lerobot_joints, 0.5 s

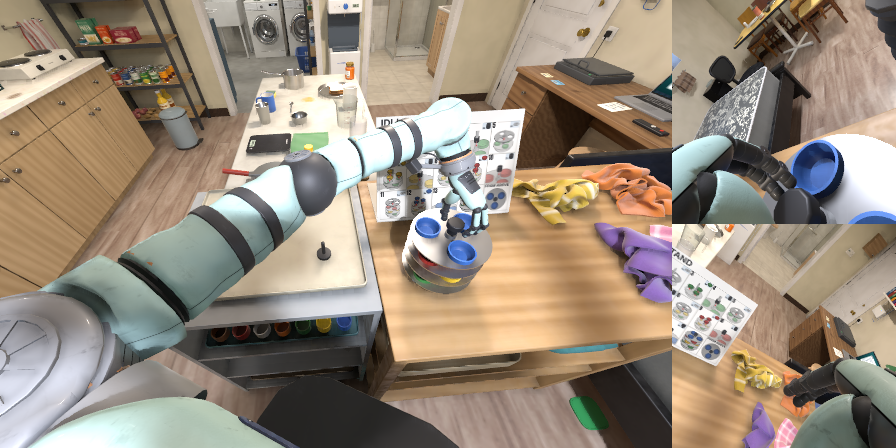R joints 15 138 13 93 156 -85 41, 393 -368 529, 0 0 -100, 100 0 0, 81, tips 13 -10 103, 18 89 104, 3 89 105. L joints 87 11 -57 39 140 -103 -46, 518 -71 181, 0 0 -100, 49 87 0, 42, tips 13 -11 105, 20 -66 105, 5 -67 106. Torso joints 311. Base. Head 22 45. Camera 100 28 579, 61 26 -74, 37 -93 -2
{"right_j1.pos": 15.4, "right_j2.pos": 138.1, "right_j3.pos": 12.7, "right_j4.pos": 92.6, "right_j5.pos": 156.0, "right_j6.pos": -85.1, "right_j7.pos": 41.1, "right_grip.pos": 100, "right_thumb_x.pos": 12.6, "right_thumb_y.pos": -10.3, "right_thumb_z.pos": 103.3, "right_index_x.pos": 17.8, "right_index_y.pos": 89.0, "right_index_z.pos": 104.3, "right_middle_x.pos": 3.4, "right_middle_y.pos": 89.5, "right_middle_z.pos": 105.3, "left_j1.pos": 86.8, "left_j2.pos": 11.0, "left_j3.pos": -57.4, "left_j4.pos": 38.9, "left_j5.pos": 140.5, "left_j6.pos": -102.8, "left_j7.pos": -45.6, "left_grip.pos": 53, "left_thumb_x.pos": 12.7, "left_thumb_y.pos": -11.4, "left_thumb_z.pos": 104.9, "left_index_x.pos": 20.2, "left_index_y.pos": -66.0, "left_index_z.pos": 105.2, "left_middle_x.pos": 5.1, "left_middle_y.pos": -66.8, "left_middle_z.pos": 105.5, "t1.pos": 310.9, "forward.pos": 0.0, "left.pos": 0.0, "turn_left.pos": 0.0, "pan.pos": 21.7, "tilt.pos": 44.8}

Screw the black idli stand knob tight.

{"right_j1.pos": 15.6, "right_j2.pos": 137.9, "right_j3.pos": 12.5, "right_j4.pos": 92.5, "right_j5.pos": 156.0, "right_j6.pos": -85.3, "right_j7.pos": 41.0, "right_grip.pos": 100, "right_thumb_x.pos": 12.6, "right_thumb_y.pos": -10.2, "right_thumb_z.pos": 103.3, "right_index_x.pos": 17.8, "right_index_y.pos": 89.0, "right_index_z.pos": 104.3, "right_middle_x.pos": 3.4, "right_middle_y.pos": 89.4, "right_middle_z.pos": 105.3, "left_j1.pos": 86.2, "left_j2.pos": 29.6, "left_j3.pos": -72.5, "left_j4.pos": 79.3, "left_j5.pos": 104.1, "left_j6.pos": -60.5, "left_j7.pos": 15.0, "left_grip.pos": 52, "left_thumb_x.pos": 12.9, "left_thumb_y.pos": -12.6, "left_thumb_z.pos": 104.9, "left_index_x.pos": 20.1, "left_index_y.pos": -67.0, "left_index_z.pos": 105.4, "left_middle_x.pos": 5.1, "left_middle_y.pos": -67.0, "left_middle_z.pos": 105.5, "t1.pos": 310.5, "forward.pos": 0.0, "left.pos": 0.0, "turn_left.pos": 0.0, "pan.pos": 21.6, "tilt.pos": 44.8}
